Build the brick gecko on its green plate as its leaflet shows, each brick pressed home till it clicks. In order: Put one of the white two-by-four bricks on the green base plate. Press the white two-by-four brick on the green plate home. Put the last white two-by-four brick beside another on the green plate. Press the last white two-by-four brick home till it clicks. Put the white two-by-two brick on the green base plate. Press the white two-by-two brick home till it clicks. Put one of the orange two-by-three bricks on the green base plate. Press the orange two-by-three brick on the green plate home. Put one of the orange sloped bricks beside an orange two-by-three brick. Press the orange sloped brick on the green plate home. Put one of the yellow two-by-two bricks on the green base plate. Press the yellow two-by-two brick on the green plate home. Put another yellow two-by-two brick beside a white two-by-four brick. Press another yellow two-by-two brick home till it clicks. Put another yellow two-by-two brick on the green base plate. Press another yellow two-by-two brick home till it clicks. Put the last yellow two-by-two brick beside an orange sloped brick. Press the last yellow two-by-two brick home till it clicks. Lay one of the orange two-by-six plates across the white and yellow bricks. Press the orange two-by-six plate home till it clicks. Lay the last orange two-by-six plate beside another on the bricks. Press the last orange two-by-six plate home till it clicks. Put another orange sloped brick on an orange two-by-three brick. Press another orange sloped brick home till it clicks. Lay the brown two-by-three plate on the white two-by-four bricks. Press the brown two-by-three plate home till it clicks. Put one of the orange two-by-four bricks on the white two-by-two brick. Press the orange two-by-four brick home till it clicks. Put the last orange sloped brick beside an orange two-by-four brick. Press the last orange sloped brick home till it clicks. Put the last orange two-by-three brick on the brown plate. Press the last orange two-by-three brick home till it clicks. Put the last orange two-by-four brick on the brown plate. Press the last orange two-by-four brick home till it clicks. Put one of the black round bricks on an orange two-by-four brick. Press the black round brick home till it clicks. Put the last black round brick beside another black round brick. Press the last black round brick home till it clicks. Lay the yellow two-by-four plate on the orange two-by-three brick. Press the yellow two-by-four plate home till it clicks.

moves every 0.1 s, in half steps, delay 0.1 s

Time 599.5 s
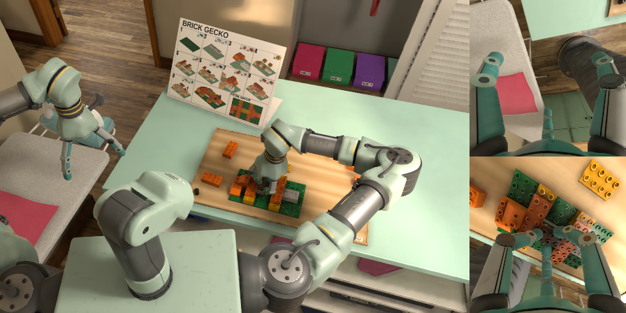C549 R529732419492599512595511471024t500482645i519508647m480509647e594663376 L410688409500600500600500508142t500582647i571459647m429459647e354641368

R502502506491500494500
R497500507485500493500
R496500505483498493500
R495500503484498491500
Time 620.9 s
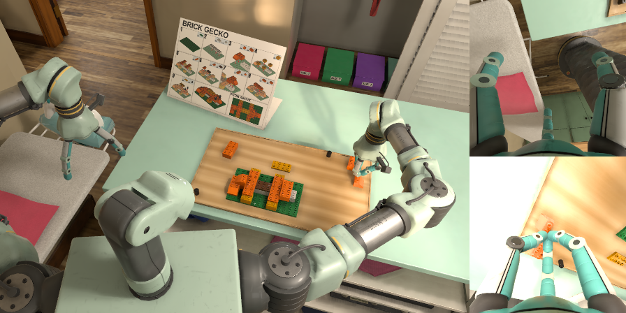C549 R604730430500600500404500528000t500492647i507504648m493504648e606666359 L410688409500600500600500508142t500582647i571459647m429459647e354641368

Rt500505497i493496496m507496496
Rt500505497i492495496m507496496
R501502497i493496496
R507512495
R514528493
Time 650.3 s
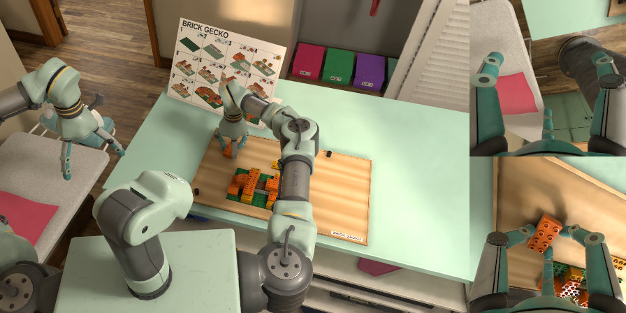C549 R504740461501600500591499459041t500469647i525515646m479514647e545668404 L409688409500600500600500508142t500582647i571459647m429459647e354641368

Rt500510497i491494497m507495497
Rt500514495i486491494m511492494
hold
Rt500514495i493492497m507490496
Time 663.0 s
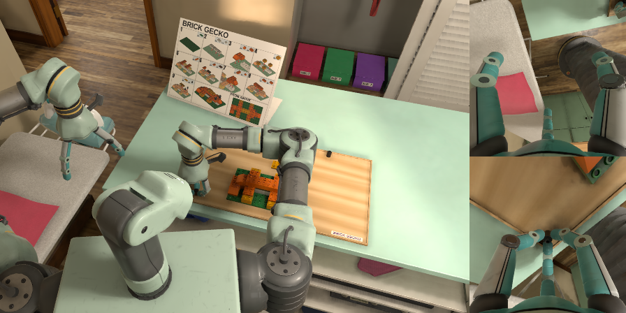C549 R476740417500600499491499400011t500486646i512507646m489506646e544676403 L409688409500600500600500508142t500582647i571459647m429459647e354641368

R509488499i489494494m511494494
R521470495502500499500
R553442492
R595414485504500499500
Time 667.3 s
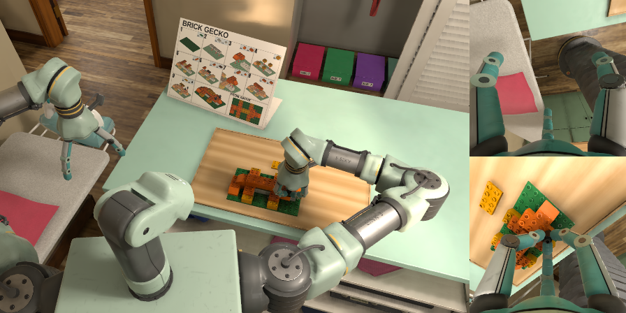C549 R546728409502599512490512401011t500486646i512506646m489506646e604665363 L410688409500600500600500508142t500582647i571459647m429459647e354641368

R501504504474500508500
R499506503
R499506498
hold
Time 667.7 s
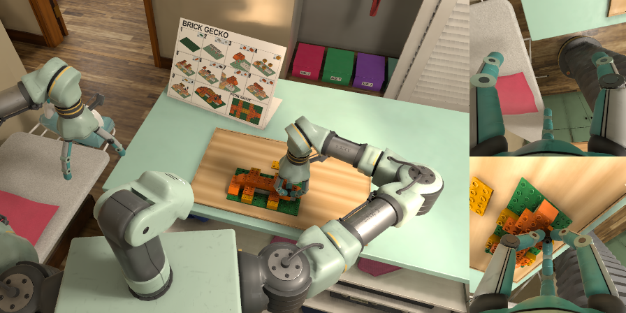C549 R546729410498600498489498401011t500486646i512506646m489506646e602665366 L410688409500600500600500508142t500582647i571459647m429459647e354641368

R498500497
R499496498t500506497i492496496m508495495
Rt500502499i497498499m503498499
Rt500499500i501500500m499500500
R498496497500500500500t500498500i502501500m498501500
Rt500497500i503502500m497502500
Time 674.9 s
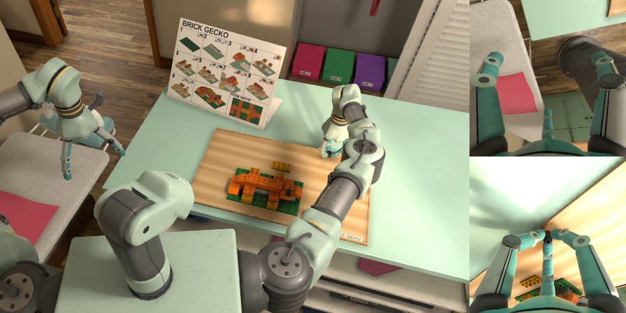C549 R586740459500600500508500400012t500487648i512507648m487508648e580670389 L410688409500600500600500508142t500582647i571459647m429459647e354641368

R497496495t500509495i487493492m511493493
R489480488t500507496i490494494m509494494
R478458476498498501500m509495495
R455430453496494501500
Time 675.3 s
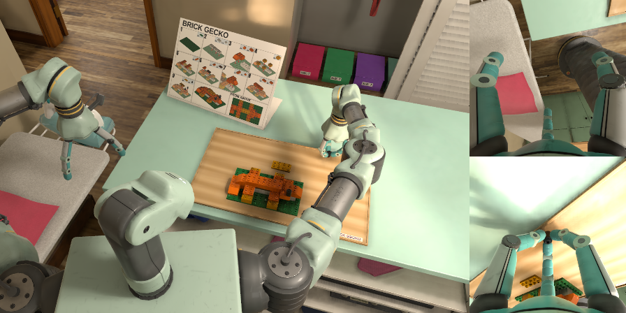C549 R586739458500600500508500400011t500487646i511506647m488507646e581669387 L410688409500600500600500508142t500582647i571459647m429459647e354641368

R433408432494490502500
R411404411494488502500
R391422393492486503500t500508497m510495495
R379446379491484504500t500508496i489494494m511494494
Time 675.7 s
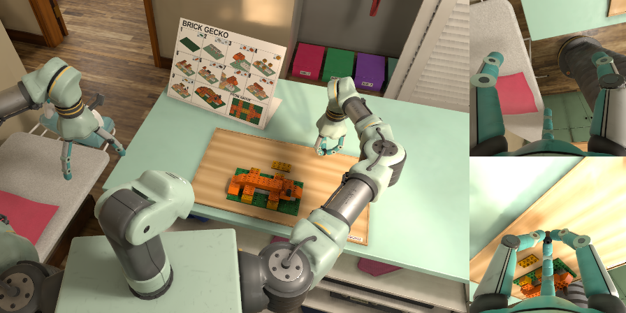C549 R576726448499600497513498401011t500487646i511506646m488507646e591661379 L410688409500600500600500508142t500582647i571459647m429459647e354641368

R369470372488482504500
R378486378489484505500
R396492397491486504500
R425496423492490503500
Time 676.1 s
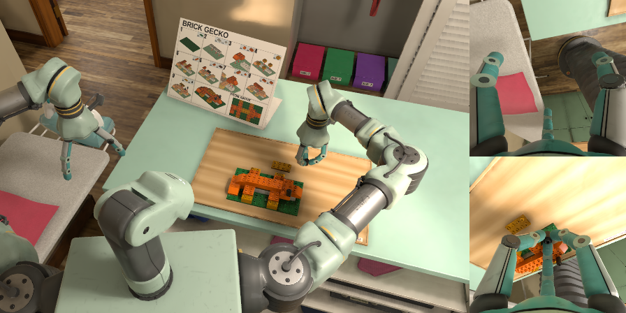C549 R559722432498600493521494402011t500487646i511506646m488507646e595659375 L410688409500600500600500508142t500582647i571459647m429459647e354641368

R455496453
hold
hold
hold
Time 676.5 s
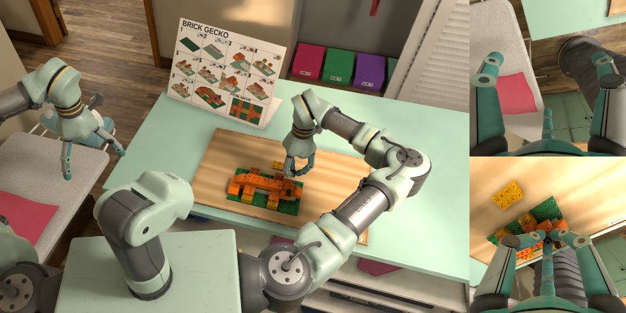C549 R550721422498599490525491404011t500487646i511506646m488507646e596660374 L410688409500600500600500508142t500582647i571459647m429459647e354641368

R498498497
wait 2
R500508500493500505500
R499518503487500506500
R502528506481500508500
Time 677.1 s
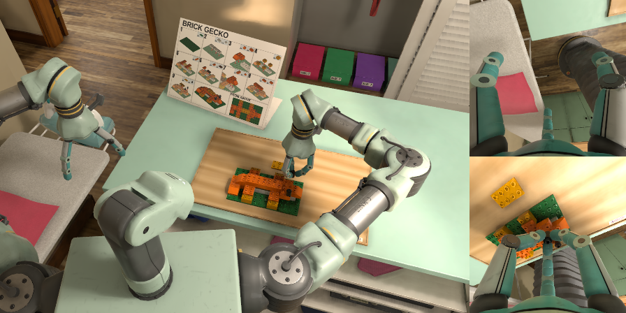C549 R549722422497599488526489404011t500487646i511506646m488507646e595660374 L410688409500600500600500508142t500582647i571459647m429459647e354641368

R502530506481500508500
R502526503
R500518500492500503500
R501512497
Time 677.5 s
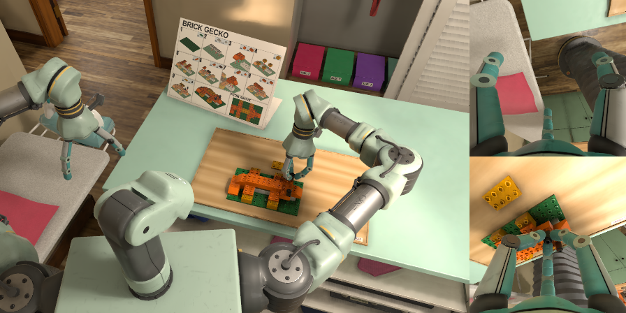C549 R550726423493598480526482405011t500487646i511506646m488507646e593662377 L410688409500600500600500508142t500582647i571459647m429459647e354641368

hold
R498502494
R499500491
hold
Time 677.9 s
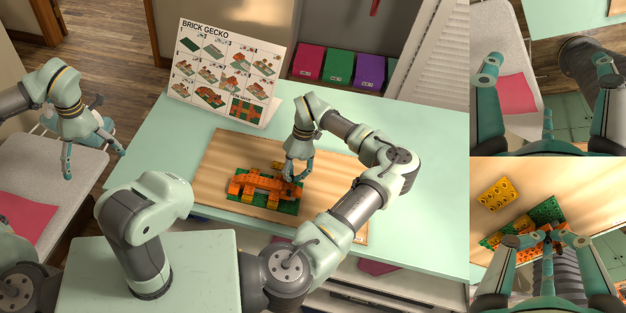C549 R550728423493597478526481405011t500487646i511506646m488507646e593663377 L410688409500600500600500508142t500582647i571459647m429459647e354641368

R502498492
R498498494
R494498495502500499500
R493498493514500495500t500507497i492494495m510496495
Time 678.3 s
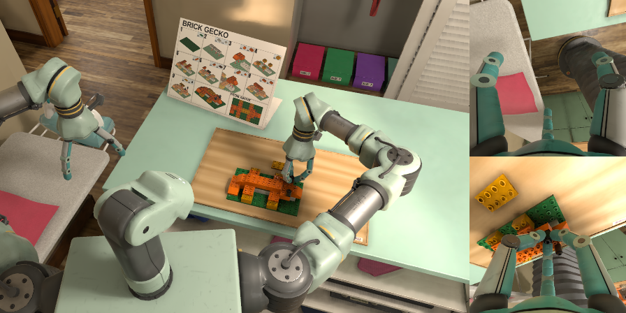C549 R550728422493597478526481405011t500487646i511506646m488507646e594663377 L410688409500600500600500508142t500582647i571459647m429459647e354641368

R492498491526500492500
R495498489535500490500
R495500489536500492500i490494495m510494495
R496504491527500493500t500508496i489493494m510494494
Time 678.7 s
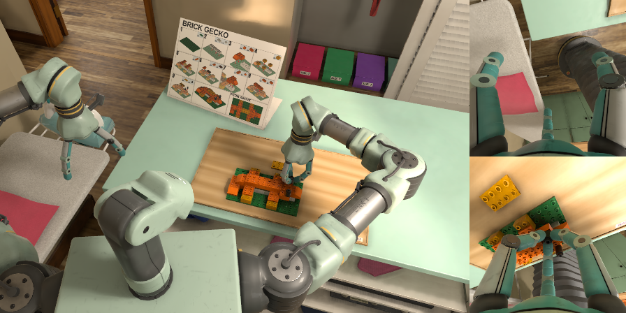C549 R549728422497600491526492404011t500487646i512506646m488507646e597663372 L410688409500600500600500508142t500582647i571459647m429459647e354641368

R498506494
R498508497
hold
R499500498
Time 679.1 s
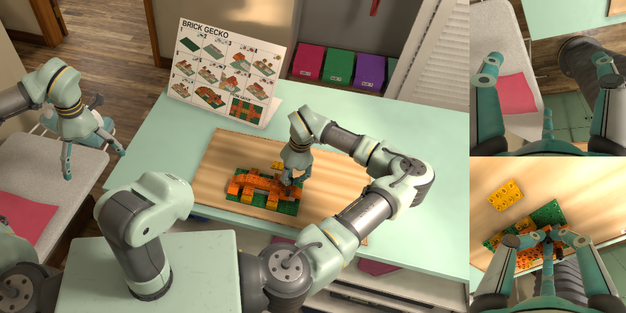C549 R549729421499600500525500403011t500487646i512506646m488507646e599664371 L410688409500600500600500508142t500582647i571459647m429459647e354641368

R499496498t500506498i492495496m508495496
Rt500502499i497498499m503498499
Rt500499500i501500500m499500500
Rt500498500i502501500m498501500
Rt500497500i503502500m497502500
Rt500496500i503502500m497502500
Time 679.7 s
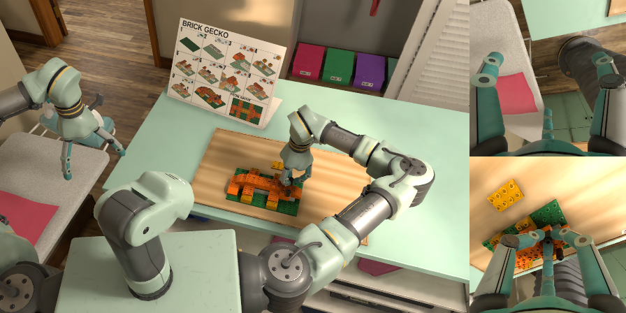C549 R549729421499600500526500403015t500485646i514507647m486509646e599664371 L410688409500600500600500508142t500582647i571459647m429459647e354641368

hold
Ri502502500m499500500
R499494498t500498500m499500500
R499488498
R499478498
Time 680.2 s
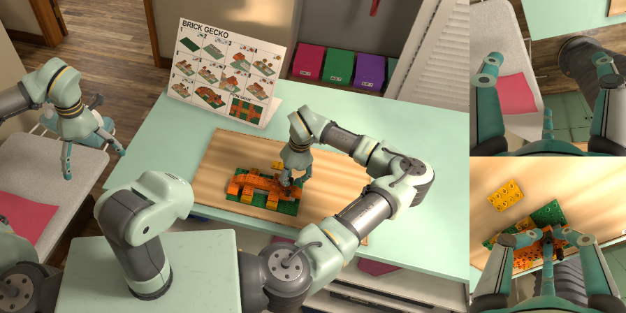C549 R549729421499600500526500403022t500481646i517509647m484510646e599664371 L410688409500600500600500508142t500582647i571459647m429459647e354641368

R501466497
R501460497499500498500t500504500i496498500m503498500
R501466497i495497500
R501476497t500504500m503498500
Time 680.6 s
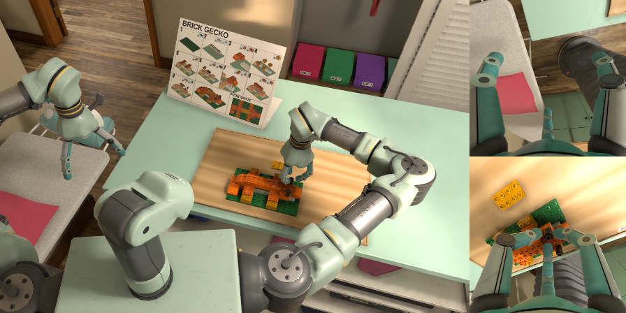C549 R549724421499600500526500403020t500482646i516509647m485509646e599662371 L410688409500600500600500508142t500582647i571459647m429459647e354641368

Rt500504500i495497499m504498500
Rt500504500i495497499m504498500
Rt500504500i496497500m504498500
R499496498t500504500i496498500m504498500
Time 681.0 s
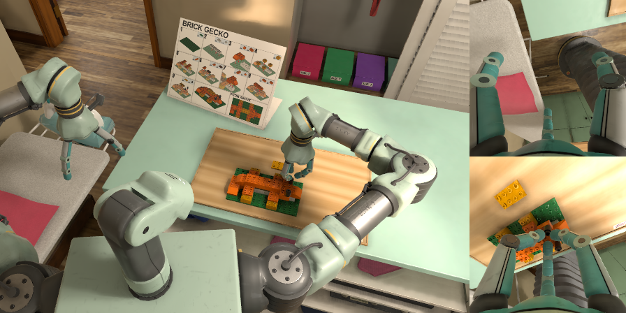C549 R549723421499600499526499403010t500487646i510506646m488507646e598661371 L410688409500600500600500508142t500582647i571459647m429459647e354641368

Rt500504500i496498500m504498500
Rt500504500i496498500m504497500
R498498497502500499500t500504500i496498500m504497500
R497502495t500505500m504497500
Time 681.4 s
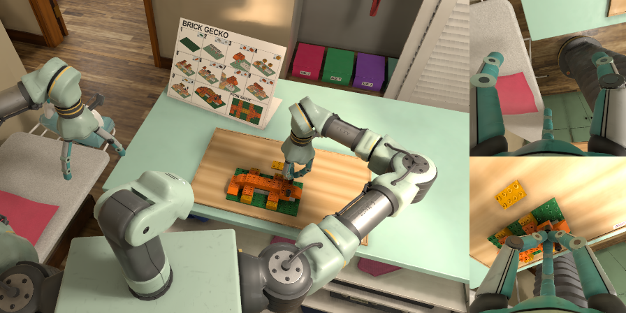C549 R549722421499600499525499403001t500491647i507504647m492505647e598661371 L410688409500600500600500508142t500582647i571459647m429459647e354641368

R497506495t500504498i494497497m505497497
R497512495t500505497i493496496m506496496
R498514497t500505497m507496496
R498512497
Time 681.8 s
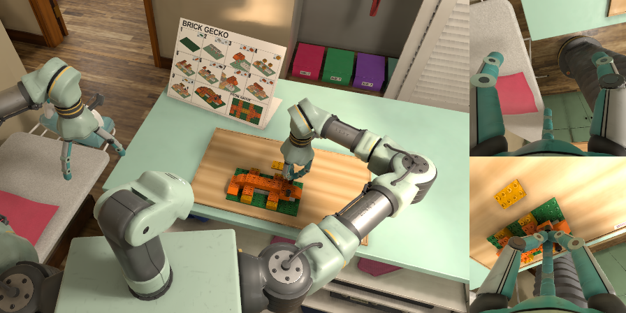C549 R549723421500600500526500403000t500492647i506504647m493504647e598661371 L410688409500600500600500508142t500582647i571459647m429459647e354641368

R498508497t500505498
hold
hold
Rt500509496i488493494m511494494
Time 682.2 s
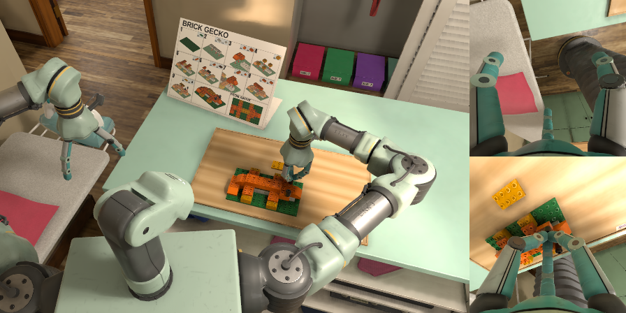C549 R549725421500600500525500403000t500493647i506503647m494503647e598662371 L410688409500600500600500508142t500582647i571459647m429459647e354641368

Rt500518490i477487484m522488484
Rt500526482i468482472m531482472
Ri468481471m531482472
R498502497
R498494497
R499482498500498500500
R497472502500494500500
R495466511500484500500
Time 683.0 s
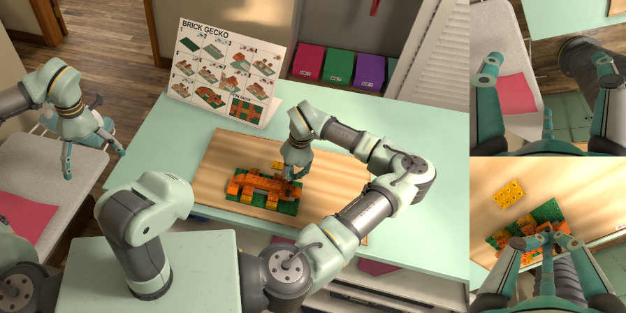C549 R549723421500600500526500404000t500494646i505503647m494503647e598661371 L410688409500600500600500508142t500582647i571459647m429459647e354641368

R489474537500454500500
R480484565500422500500t500524483i469482472m530483473
R473500594500390500500t500513490i480488482m520489483
R469514609500372500500t500493498i502501496m498501496
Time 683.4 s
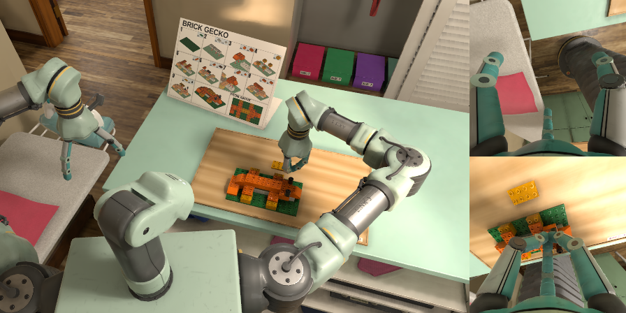C549 R546721429500600500556500417000t500494646i505503647m494503646e593659377 L410688408500600500600500508142t500582647i571459647m429459647e354641368

R471542605502376499500t500480501i519511500m481511500
R474562589502392499500t500483500i521513501m480512501
R482560559502426499500t500482502
R490544531503456501500i509505501
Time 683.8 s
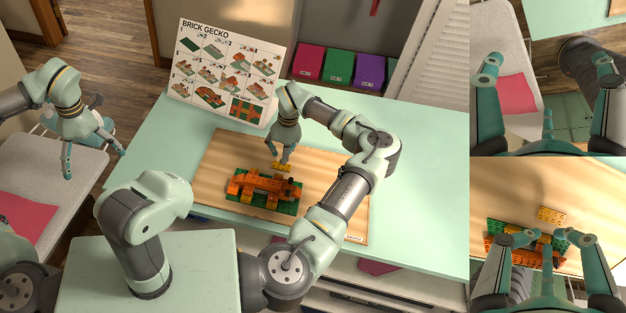C549 R542727443500600499591499459031t500477646i520512646m479511646e584659385 L410688409500600500600500508142t500582647i571459647m429459647e354641368

hold
Rt500499500m499501500
hold
R499498498500500500500
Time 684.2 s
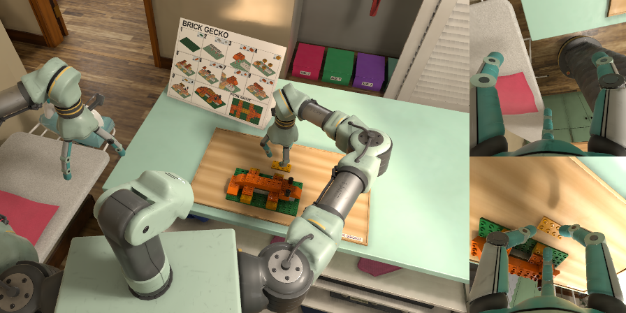C549 R541731446500600500596500472043t500470647i525515647m474515646e581661388 L410688409500600500600500508142t500582647i571459647m429459647e354641368

hold
hold
R501506497
R501518494500502500500
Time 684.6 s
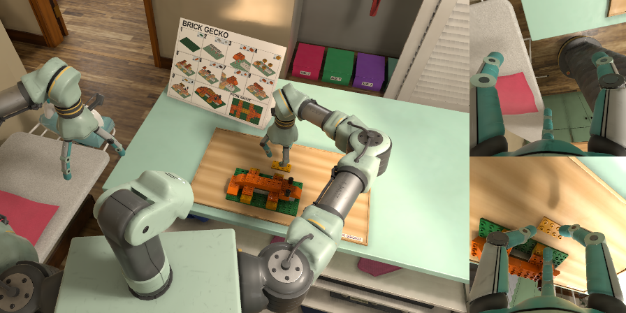C549 R541732446500600500596500472043t500471647i525515647m474515646e581662388 L410688409500600500600500508142t500582647i571459647m429459647e354641368

R501536494
R501550497t500504500i496498500m503498500
R501550497t500510500i495497500m509495500
R499540498t500507500
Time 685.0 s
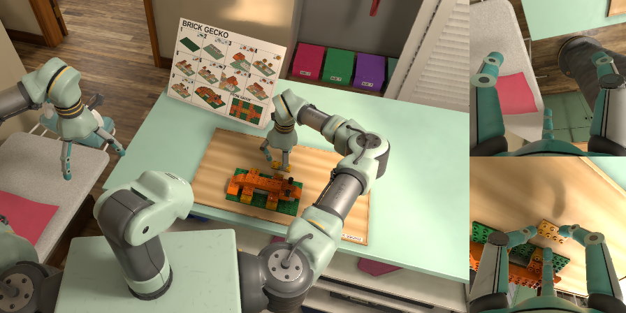C549 R542737446500600500596500471040t500473647i524514647m475514646e581664388 L410688409500600500600500508142t500582647i571459647m429459647e354641368

R499524498t500505500i495497500m504498500
Rt500503500i495497500m503498500
Rt500502499i496498498m503498498
Rt500505498i493496496m507496497
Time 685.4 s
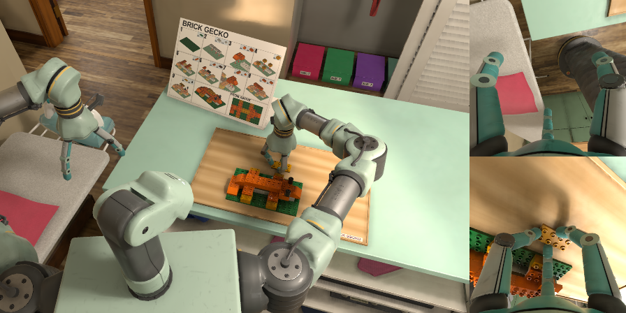C549 R541741446500600500596500471028t500480646i520512647m481511647e580667388 L410688408500600500600500508142t500582647i571459647m429459647e354641368

hold
hold
R502486496
R500464493
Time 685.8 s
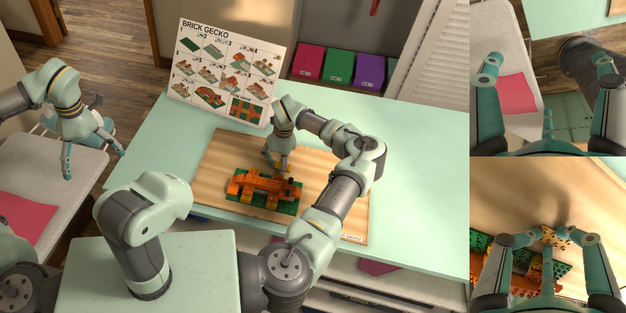C549 R541741446500600500596500471025t500482645i520511646m481510646e580667388 L410688409500600500600500508142t500582647i571459647m429459647e354641368

R488424476498500501500
R473390451496498505500t500503499i491496497m509496497
R451388412495498511500t500504498i490496496m510496496
R435410382493496515500
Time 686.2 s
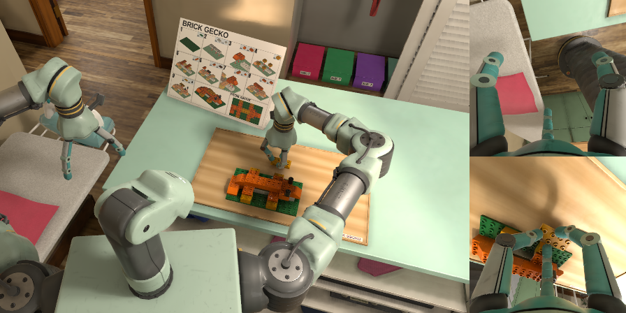C549 R539730442499600499596501471025t500482645i520510646m481509646e582662387 L410688409500600500600500508142t500582647i571459647m429459647e354641368

R434444378490498514500
R443470393492498513500
R461488427492498510500
R478496457
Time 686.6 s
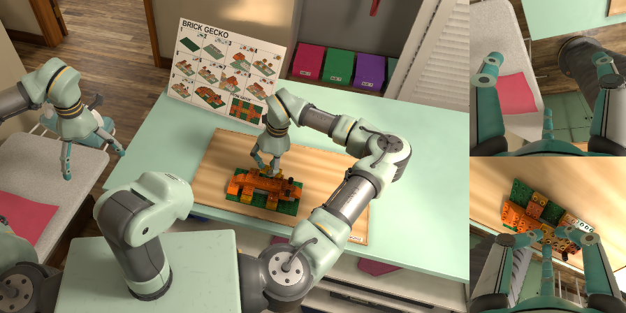C549 R530721425492600496596507472024t500482645i520510646m482509646e588658382 L410688408500600500600500508142t500582647i571459647m429459647e354641368

hold
hold
hold
hold
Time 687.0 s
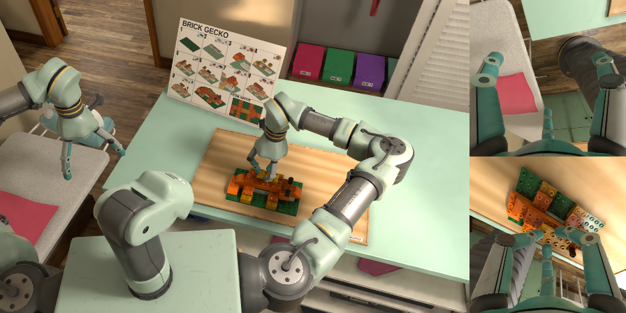C549 R528721421489599494596508473024t500482645i520510646m482509646e589659381 L410688409500600500600500508142t500582647i571459647m429459647e354641368

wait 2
R497512499496500498500
R497524499493500497500
R497528499
R497522499
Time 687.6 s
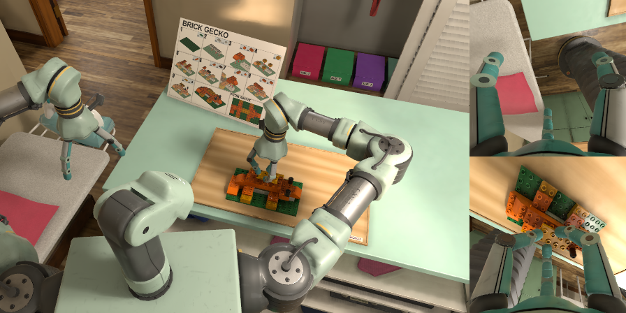C549 R528723421490599492596507473024t500482645i520510646m482509646e588659382 L410688409500600500600500508142t500582647i571459647m429459647e354641368

R500514500
R499506498
R497502495
R492500491
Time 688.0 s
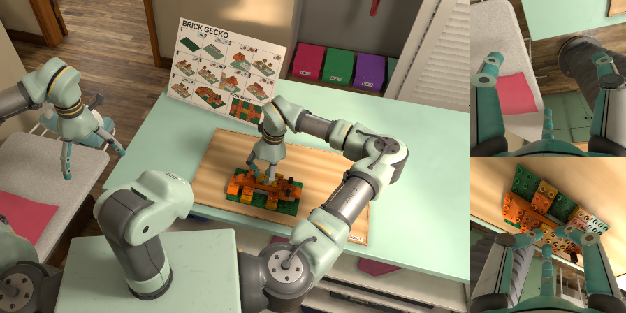C549 R527726422491599491596506473024t500482645i520510646m482509646e587661383 L410688409500600500600500508142t500582647i571459647m429459647e354641368

R490500492504500495500
R491502494506500488500
R492502496509500484500
R494502495509500482500t500501500
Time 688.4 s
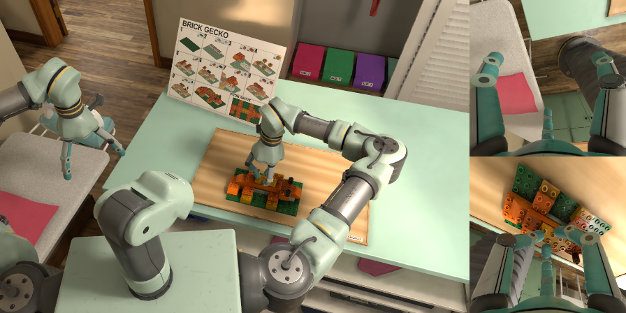C549 R526727421494600493596504473022t500485644i520509646m481508646e586660384 L410688409500600500600500508142t500582647i571459647m429459647e354641368

R497502495t500497501i494499498m506500497
R499502496504500492500t500491502i500503499m499503499
Rt500486503i504505501m494506500
Rt500486503i505506501m493507501
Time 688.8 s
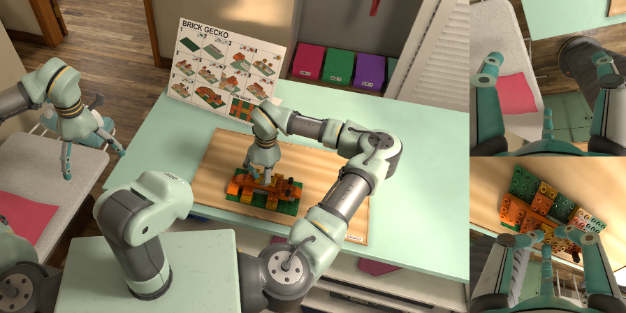C549 R526727421500600496596499473023t500484644i520509646m481508646e585659385 L410688409500600500600500508142t500582647i571459647m429459647e354641368

Rt500492501
Rm497502501
Rt500501500i501500500
R499496498t500501500
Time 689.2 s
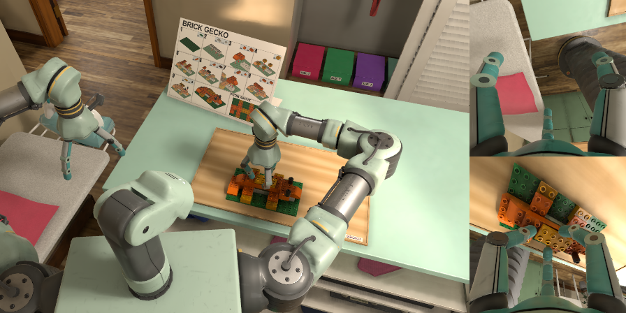C549 R526727421501600496596498473042t500471646i525515646m475515647e585659385 L410688409500600500600500508142t500582647i571459647m429459647e354641368

R499492498
R502486499
R515478494504500499500
R530474491507500500500t500504500i497498500m504498500
R532476490i496498500m505497500
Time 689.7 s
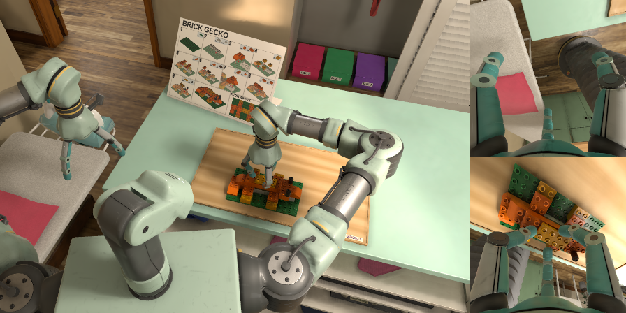C549 R528725421501600498596498473041t500472646i525514646m475514647e586658384 L410688409500600500600500508142t500582647i571459647m429459647e354641368

R523484491t500504500i496498500
R513490494503500501500t500504500i496498500m505497499
Rt500504500i496498500m505497499
Rt500504500i496498500m505497500
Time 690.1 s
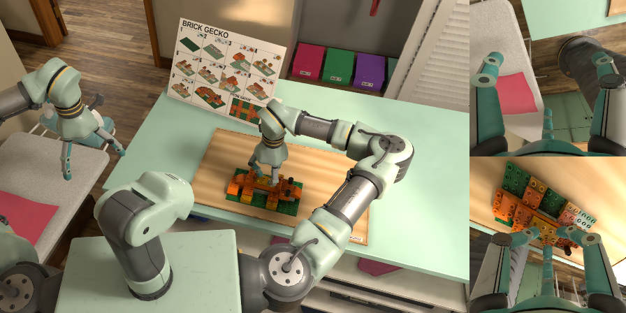C549 R531723420501600500596499473029t500478646i520512647m481511646e589657381 L410688409500600500600500508142t500582647i571459647m429459647e354641368

Rt500504500i496498500m504498500
Rt500504500i496497500m504498500
Rt500504500i496497500m504498500
Rt500504500i496497500m504498500
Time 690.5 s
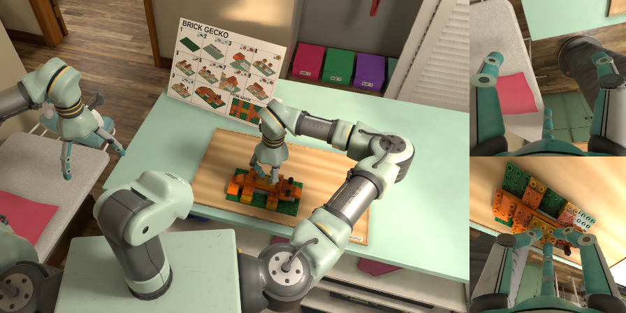C549 R531723420501600500596499473020t500482646i516509647m485509646e589657381 L410688409500600500600500508142t500582647i571459647m429459647e354641368

R499498498t500504500i496498500m504498500
Rt500504500i495498500m504497500
Rt500504500i495498500m504497500
Rt500504500i495497500m504497500
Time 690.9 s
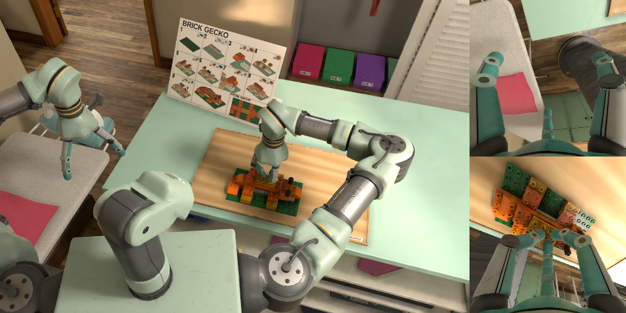C549 R531723420501600500596499473009t500487646i511506647m490506647e589657381 L410688409500600500600500508142t500582647i571459647m429459647e354641368

Rt500504500i495497500m505498500
R495496496t500504500i495497500m505498500
R492496496t500504501i495497500m504498500
R489496495t500505500
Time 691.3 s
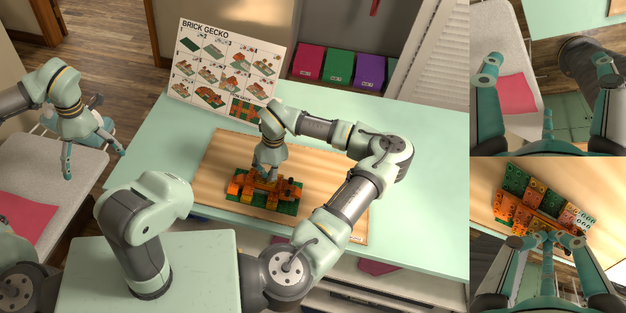C549 R530723420501600500596499473000t500491647i507504648m493504648e589657381 L410688409500600500600500508142t500582647i571459647m429459647e354641368

Rt500502499i496498498m504498498
Rt500505497i492495496m508496496
hold
hold
